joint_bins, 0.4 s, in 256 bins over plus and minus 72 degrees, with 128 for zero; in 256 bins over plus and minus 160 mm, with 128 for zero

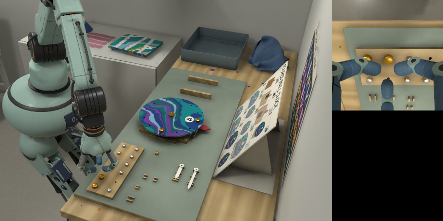R joints 41 30 102 8 42 -107, 366 -330 67, 1 0 -100, 50 87 0, 22, tips 0 -19 132, 16 9 132, -17 9 133. Torso joints 265. Base. Camera 820 -978 836, -28 77 -58, 93 36 2

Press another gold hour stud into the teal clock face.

128 129 128 128 127 128 39 128 128 128 128 128 128 128 128 128 128 128 128 128
